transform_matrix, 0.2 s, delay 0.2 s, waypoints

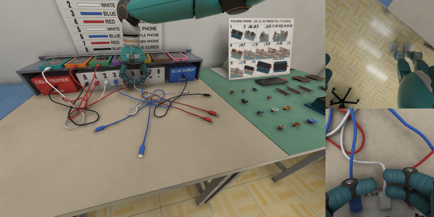R 566 -297 39, 3 6 -100, 54 84 7, 8, tips 0 -13 130, 12 12 130, -12 14 131. L 345 332 490, 0 0 -100, 0 -100 0, 126, tips 0 75 145, 12 -74 147, -12 -74 147. Base. Head -46 39. Camera 167 -60 255, 54 -56 -63, -72 -70 0
right matrix: -0.840 0.542 0.032 0.566 0.543 0.837 0.063 -0.297 0.007 0.070 -0.998 0.039; gripper: 0.008; thumb: 0.000 -0.013 0.130; index: 0.012 0.012 0.130; middle: -0.012 0.014 0.131
left matrix: 1.000 0.000 0.000 0.345 0.000 -1.000 0.000 0.332 0.000 0.000 -1.000 0.490; gripper: 0.126; thumb: 0.000 0.075 0.145; index: 0.012 -0.074 0.147; middle: -0.012 -0.074 0.147
base: 0.000 0.000 0.000
head: -0.800 0.682

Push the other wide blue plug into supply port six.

right matrix: -0.833 0.552 0.033 0.569 0.553 0.831 0.058 -0.302 0.004 0.066 -0.998 0.038; gripper: 0.007; thumb: 0.000 -0.013 0.131; middle: -0.012 0.010 0.130
left matrix: 1.000 0.000 0.000 0.346 0.000 -1.000 0.000 0.330 0.000 0.000 -1.000 0.491
head: -0.798 0.682
